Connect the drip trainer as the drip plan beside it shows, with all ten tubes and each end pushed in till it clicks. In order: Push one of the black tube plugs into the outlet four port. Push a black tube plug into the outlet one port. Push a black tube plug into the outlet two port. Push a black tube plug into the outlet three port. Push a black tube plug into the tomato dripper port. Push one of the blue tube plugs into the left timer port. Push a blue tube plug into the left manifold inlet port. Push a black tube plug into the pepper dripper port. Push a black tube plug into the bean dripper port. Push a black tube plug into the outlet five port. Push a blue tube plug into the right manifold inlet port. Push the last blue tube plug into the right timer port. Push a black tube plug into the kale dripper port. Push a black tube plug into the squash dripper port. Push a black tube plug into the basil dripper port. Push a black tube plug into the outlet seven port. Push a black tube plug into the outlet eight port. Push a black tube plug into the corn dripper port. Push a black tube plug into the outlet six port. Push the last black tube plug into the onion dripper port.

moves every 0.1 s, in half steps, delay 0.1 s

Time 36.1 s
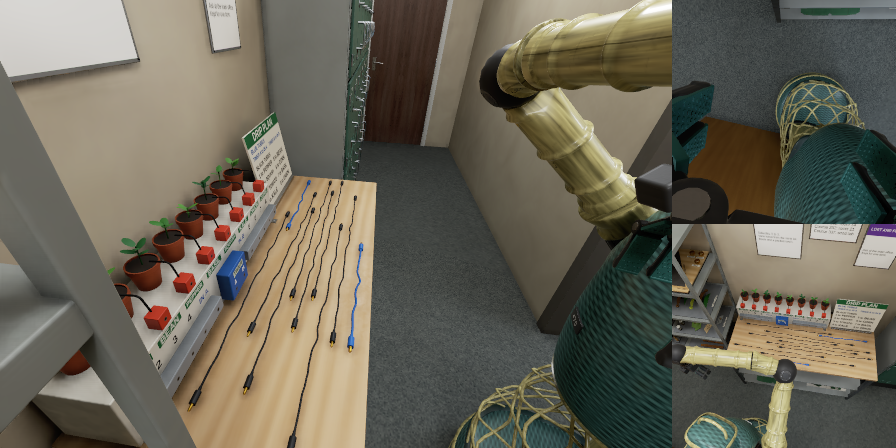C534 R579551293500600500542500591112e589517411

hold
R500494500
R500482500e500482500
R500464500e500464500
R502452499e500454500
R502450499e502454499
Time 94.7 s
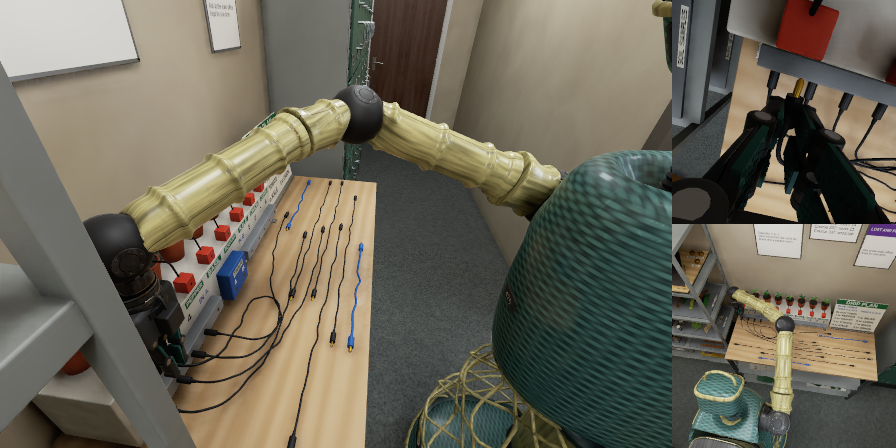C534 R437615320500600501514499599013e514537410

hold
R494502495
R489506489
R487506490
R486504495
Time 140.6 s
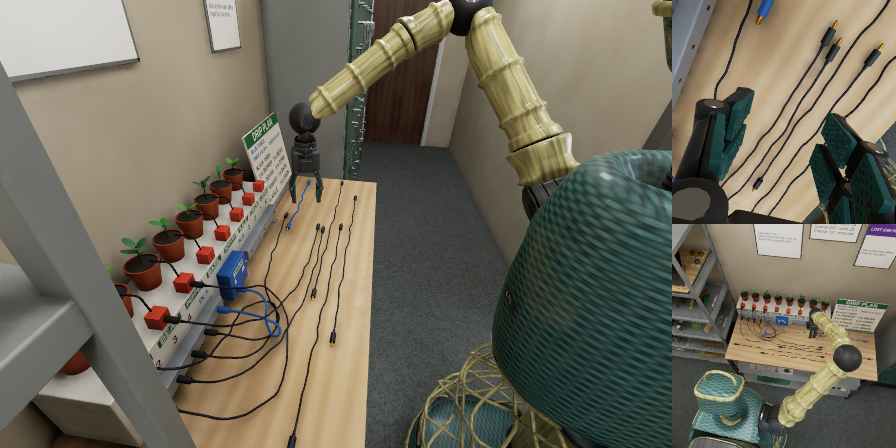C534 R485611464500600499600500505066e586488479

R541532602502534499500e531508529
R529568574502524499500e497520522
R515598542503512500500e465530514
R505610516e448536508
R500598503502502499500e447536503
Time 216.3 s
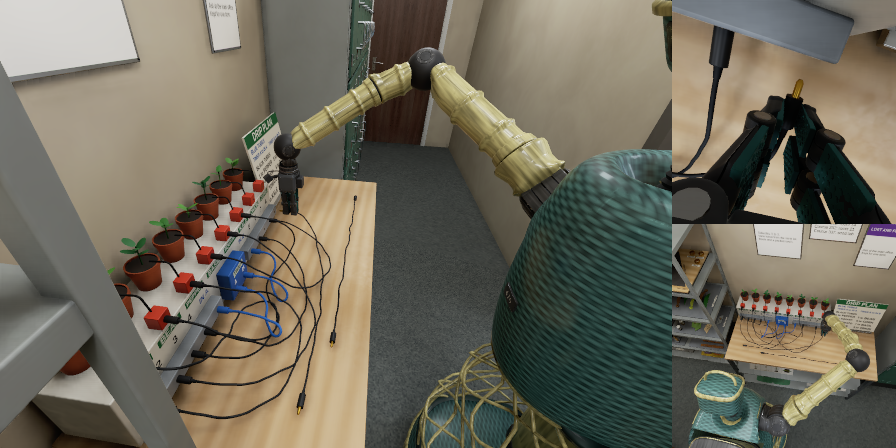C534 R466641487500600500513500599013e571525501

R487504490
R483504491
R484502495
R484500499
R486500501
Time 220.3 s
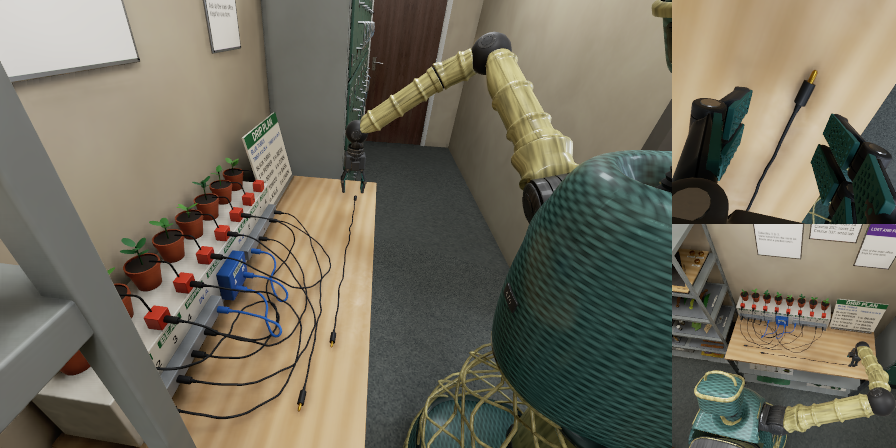C534 R527642537500600500600500496065e621514514

R517502512502510499500
hold
R500498500
hold
hold
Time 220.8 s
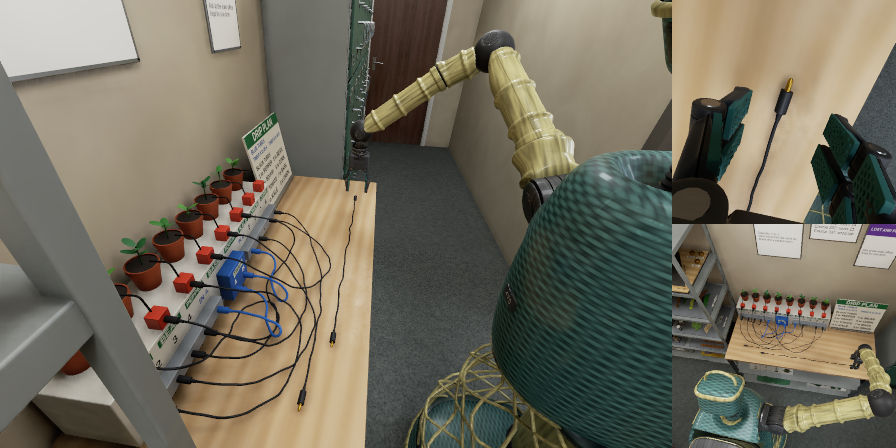C534 R530642539500600500599500489065e623513513

hold
R497520492500502500460e492510506
R494540489500504500460e479516509
R494546489500504500460e475516507
R497540492e479516506
R499530496e486514505
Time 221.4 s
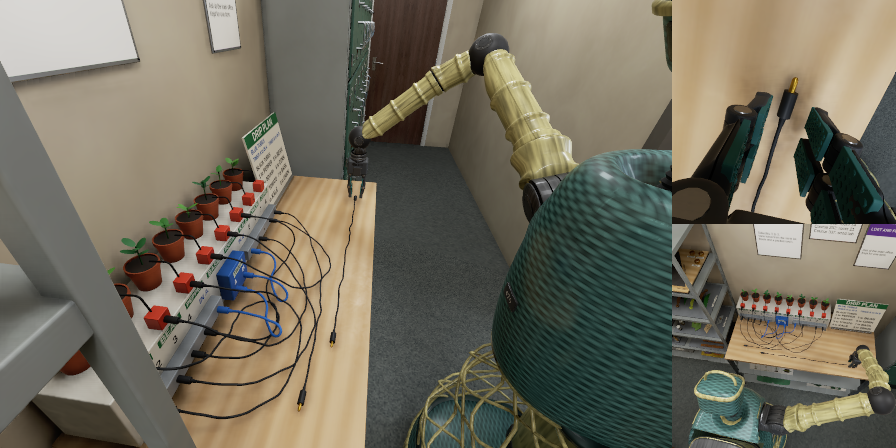C534 R529650538501600500599499487024e619516515

R500522497e491512505
R500512497e494506502
Re498502501
hold
hold
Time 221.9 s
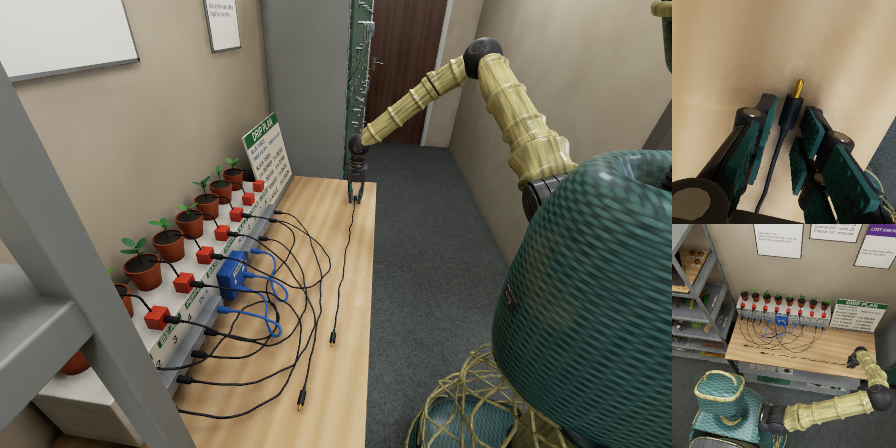C534 R529654537500600500599500487024e617518516

R500500500500500500476
R500500500
hold
hold
hold
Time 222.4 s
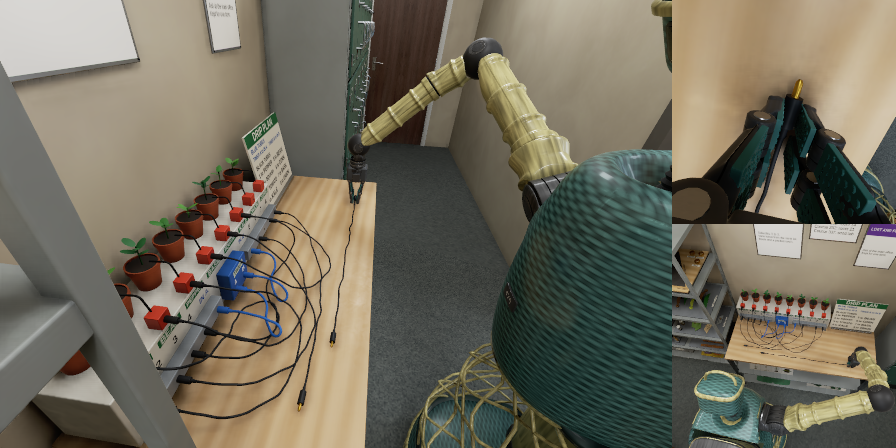C534 R529655537500600500599500487013e617518516

hold
R499478498
R499452498e518478491
R500422497e531466484
R501404494e534460479
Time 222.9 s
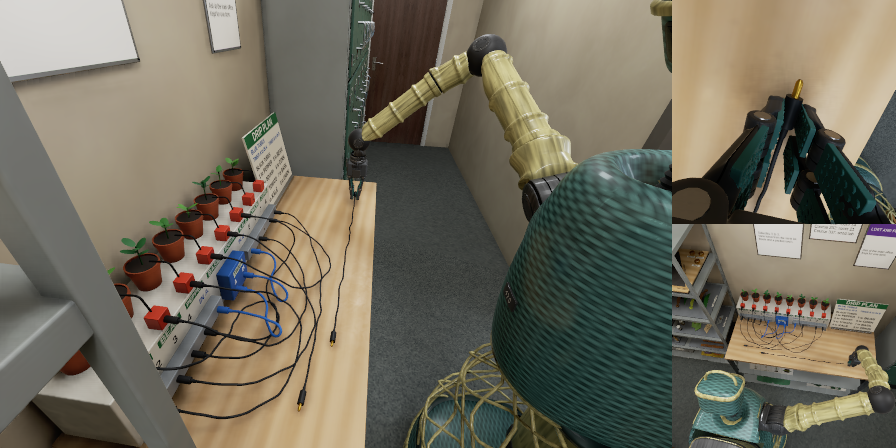C534 R529648537500600500599500487013e619516515

R485394484502490499500e527462479
R468400469502476499500e514470482
R445426449499458498500e487484487
R428454434499446498500e464500495
R419470429499440498500e450508498
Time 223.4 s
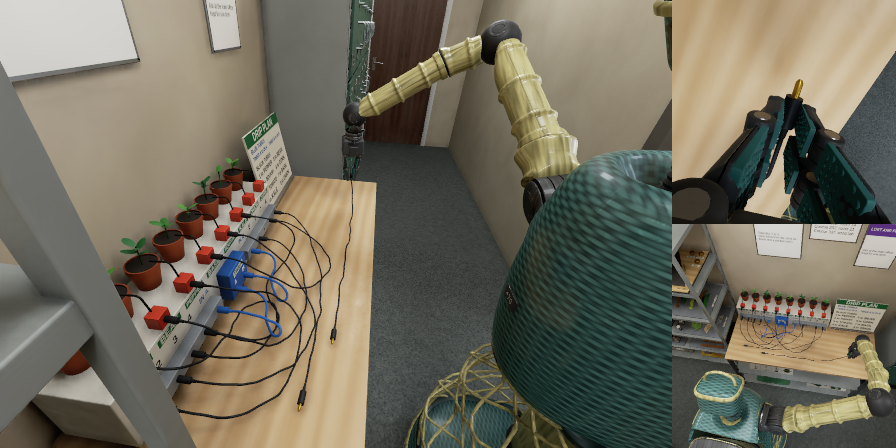C534 R518623527501600501599499515013e621507509

R418474427500440500500e446510496
R418476424498438501500e442510494
R420476423498438501500e440508491
R418476424498440501500e437508488
R420476426498440501500e437508483
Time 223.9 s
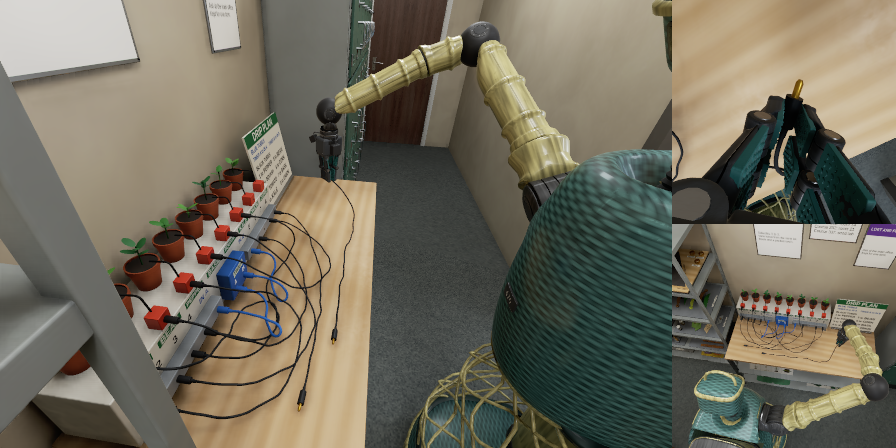C534 R497617510501600501578498563013e608508507

R420476426498438501500e434508480
R420476426498438501500e433508479
R418478427500440503500e430508476
R419482431500444503500e428512472
R418496450498458501500e428518472
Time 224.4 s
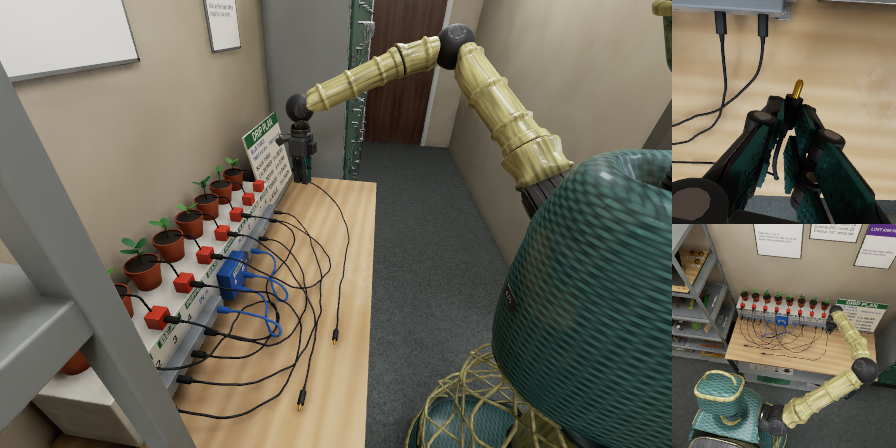C534 R473611488501600501527499596013e585511500

R424512471498472501500e429524474
R441520490498486501500e448522482
R462516499501496502500e469516489
R483506501e486508495
Re497502500
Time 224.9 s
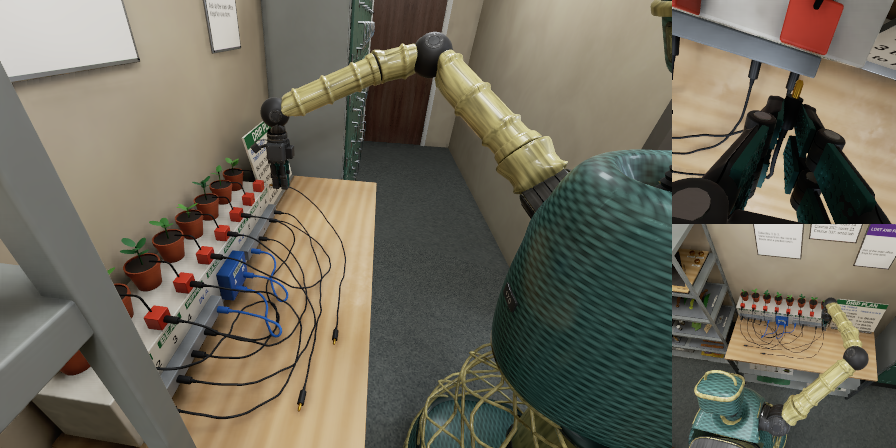C534 R459614485501600501513499599013e571516495

hold
R501500502
hold
hold
hold
R502498499
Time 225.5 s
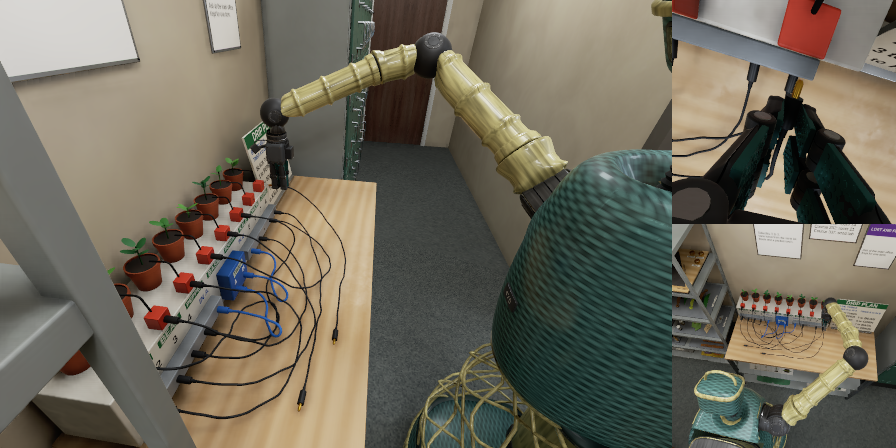C534 R459614485501600501514499599013e572516495

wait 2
R494502495
R485504491
R483504491
R484504495
R484500499498500501500
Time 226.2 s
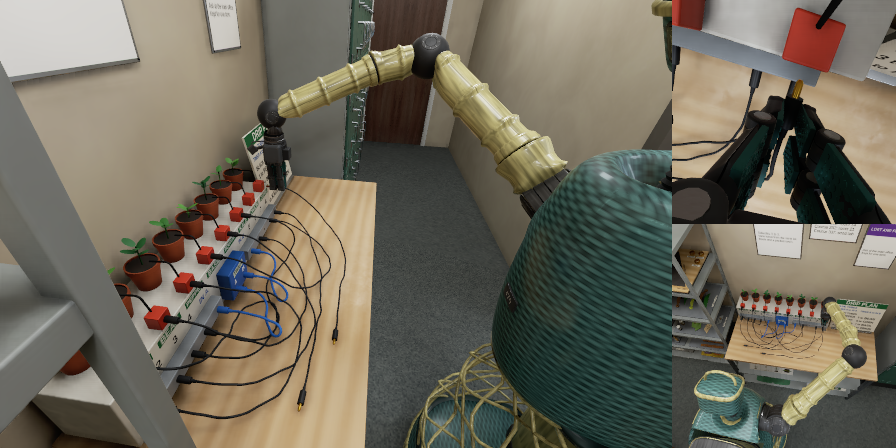C534 R456615484501600501514499599013e568517493

R484498499
R483498501
R478500502
R474500502501500502500
R474500502
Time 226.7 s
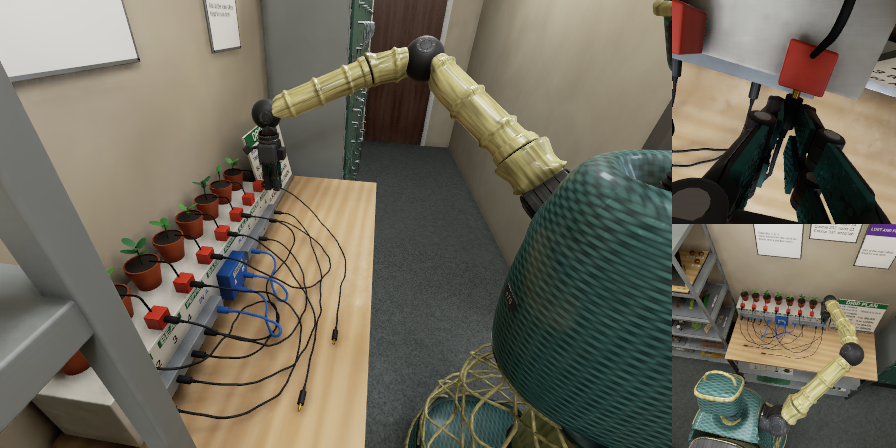C534 R452615484501600500513500599013e564518491

hold
hold
R497500502
R506500501
hold
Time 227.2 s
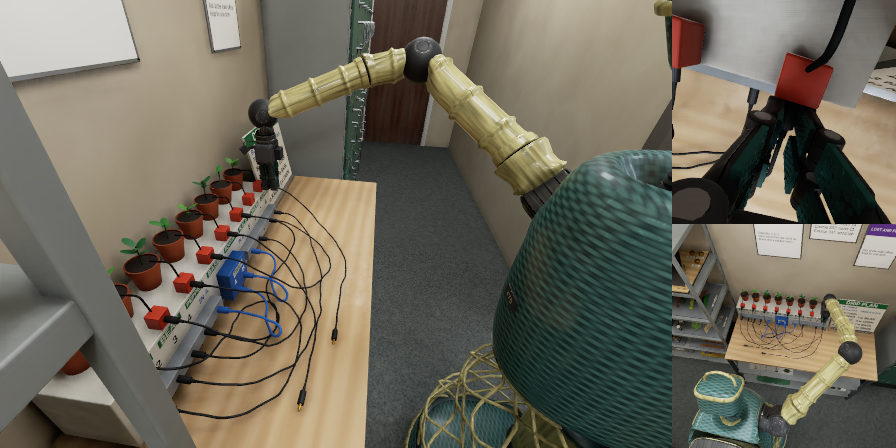C534 R451615484501600500513500599013e564518491

hold
R503500498500500500515
hold
hold
hold
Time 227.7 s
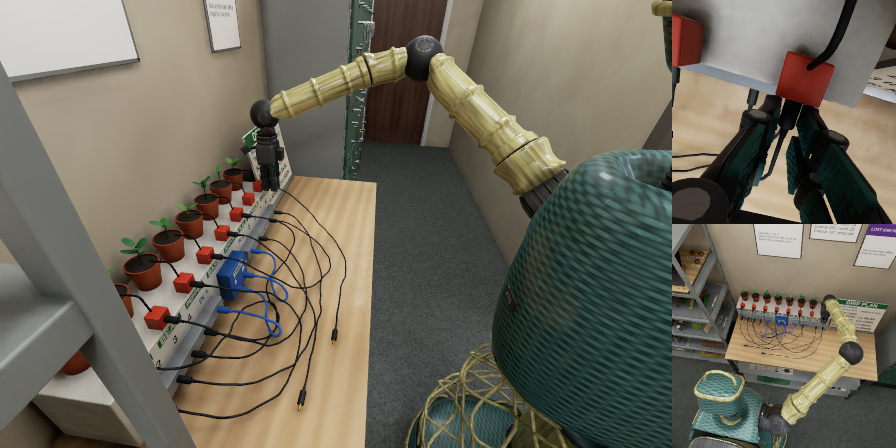C534 R451615484500600500513500599028e565518492

R502494499
R509478495
R519462485500496500504e521484504
R532462457500484500500e529478505
R544474426500470500507e530474502
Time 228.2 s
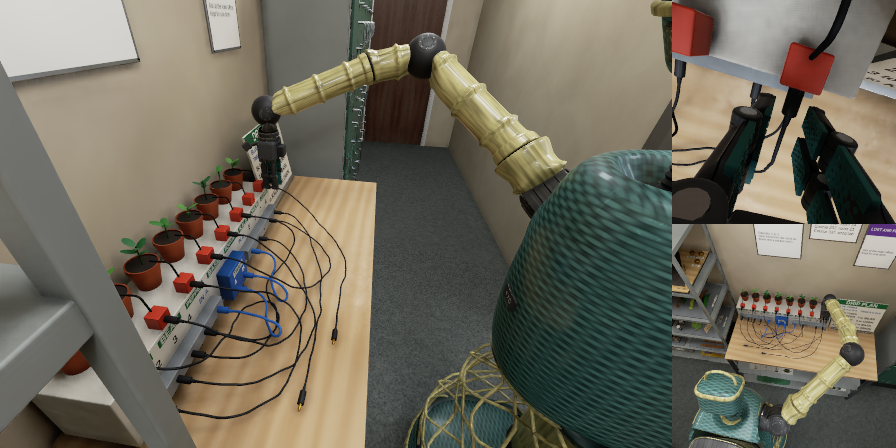C534 R454610482500600500511500599032e569514492

R549492404502462499500e523476500
R551506392500458497504
R550512388499456498500
R550512388499456498504e504486492
R551512390499456498500e498492491
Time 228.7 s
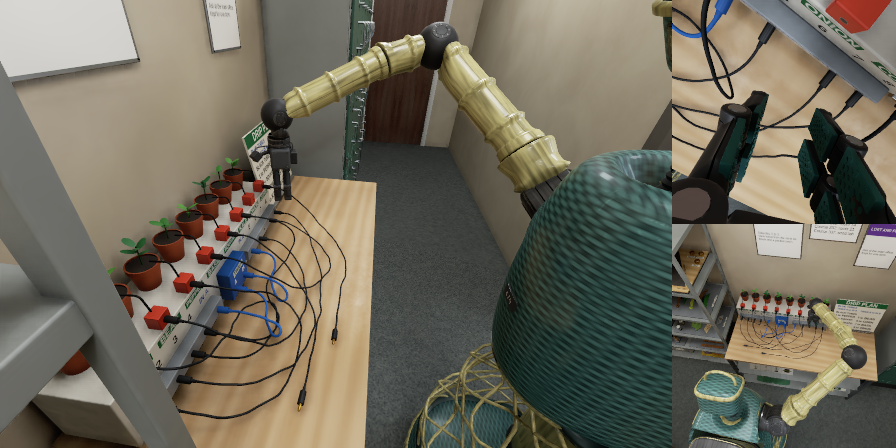C534 R467610455500600501473499596042e573508491

R551514390499456498504e496492488
R551514390499456498500e489490483
R550512388497456500504e484490479
R550512388497456500500e479492476
R551514390499458498503e475494471
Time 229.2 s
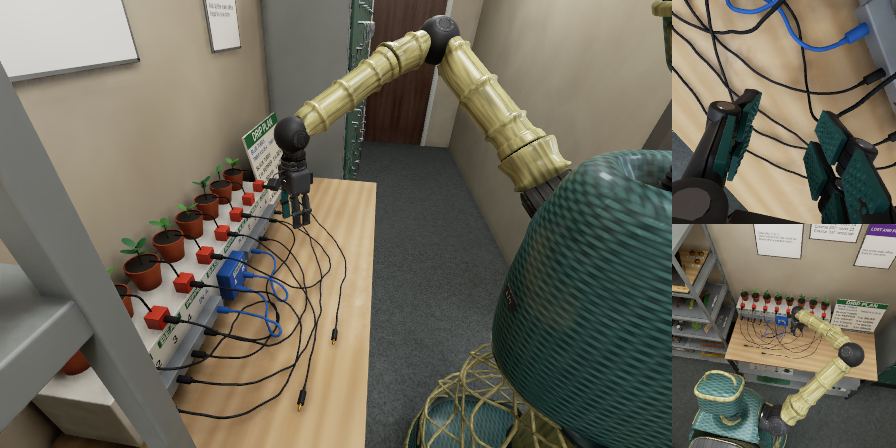C534 R479613427500600501440499580052e571506487

R550514388499458498500e470494468
R550514388499456498504e466494463
R550514388499456498500e464494460
R551514390499456498504e460496455
R549514391497456500500e459496451
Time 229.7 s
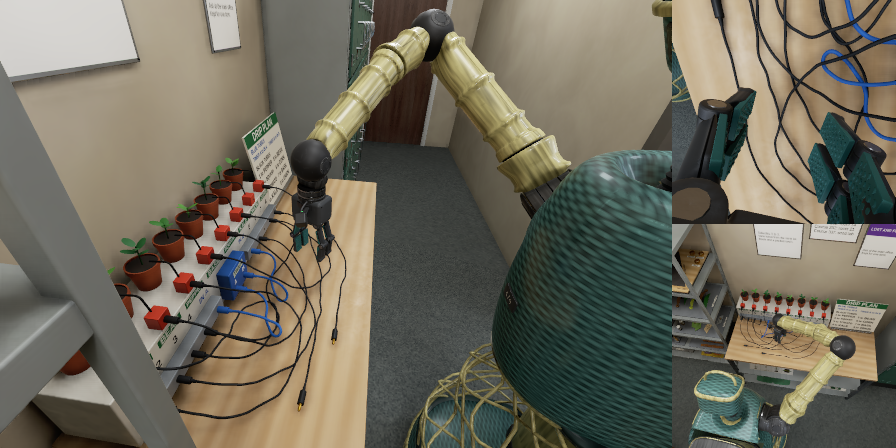C534 R494617394500600501411500546062e561503474

R548518392497458500503e455500446
R542542401499462498500e445512442
R536566419499468498500e439522441
R520586451497480500500e443532456
R508588481e452536471
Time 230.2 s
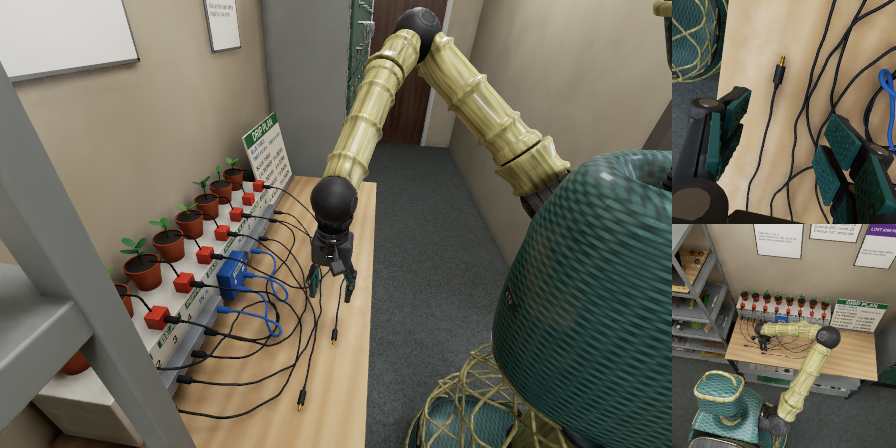C534 R504626370500600501401500514066e549504461

R502570496e467532483
R500546500e480522490
R499520498e490510497
R500506500500500500500
R500500500
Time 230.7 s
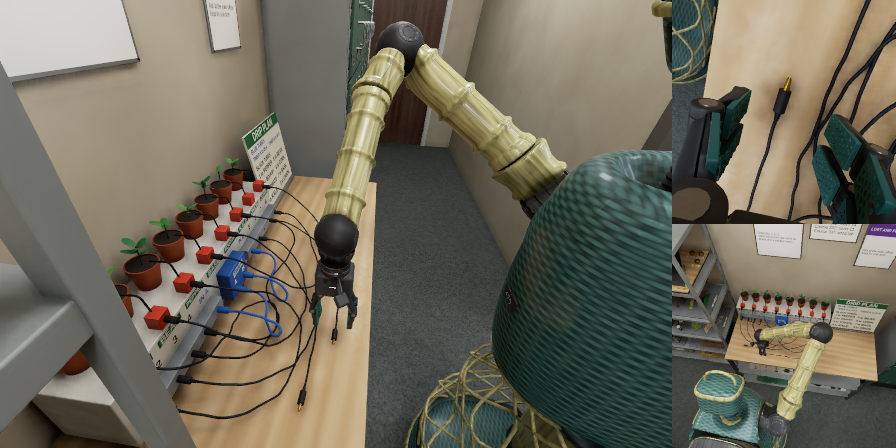C534 R505642368500600500401500511066e541511456

hold
R500502500500500500460
R502514503500500500460
R506528508500502500460
R507536509
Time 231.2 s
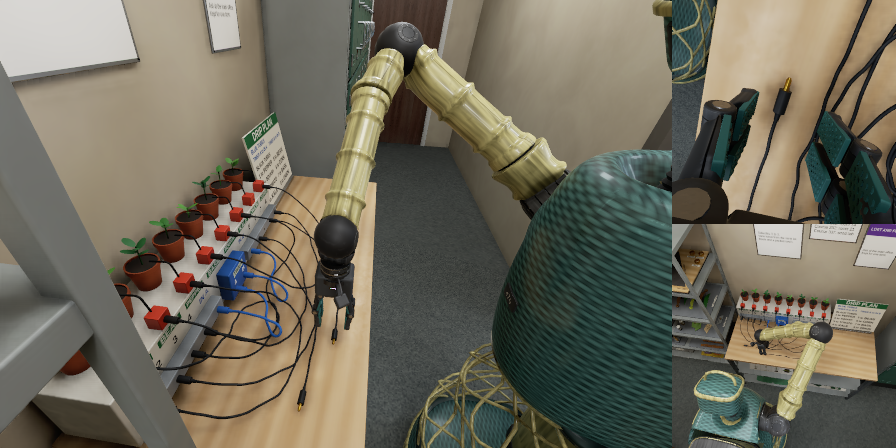C534 R506644368500600500401500511030e540512455

R508536507e489516499
R505532504e488518497
R501526502e488514497
R500520500
R500516500
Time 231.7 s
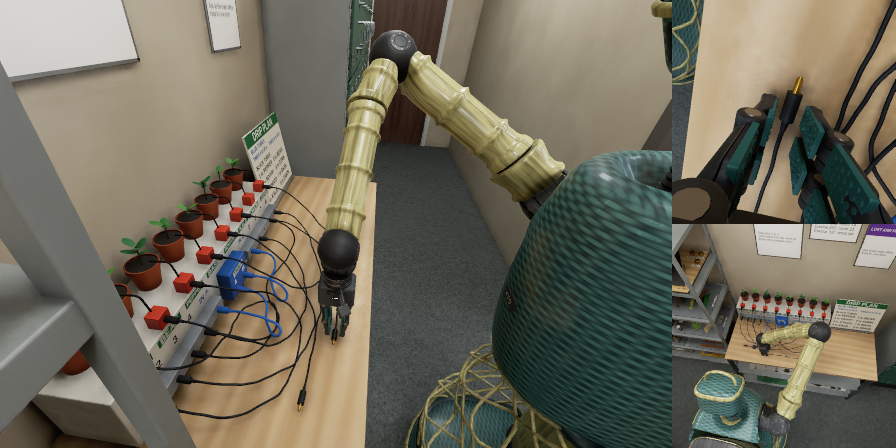C534 R507653370500600500401500512023e537515454

R500510500
hold
hold
R502498499500500500477
hold
